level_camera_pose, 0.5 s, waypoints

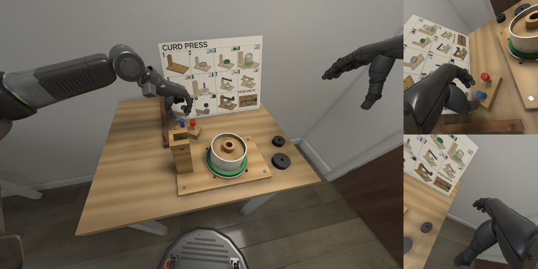R 372 201 318, 0 100 0, -5 0 100, 96, tips 15 -22 118, 21 115 119, 4 115 120, -13 116 117, -28 113 96. L -85 333 381, 0 100 0, -87 0 -48, 34, tips 15 -22 125, 23 -71 126, 6 -71 125, -10 -40 66, -22 -39 59. Base. Head 4 40. Camera 431, -1 77 64, 100 1 0
R593550329500600500495500600096t500500500i500500500m500500500r500500500l500500500 L479583345500600500413500452034t500500500i500500500m500500500r500500500l500500500 B500500500 E500500

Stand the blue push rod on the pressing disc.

Rt501500500 L479588345500600500413500452034t500500499l501501500
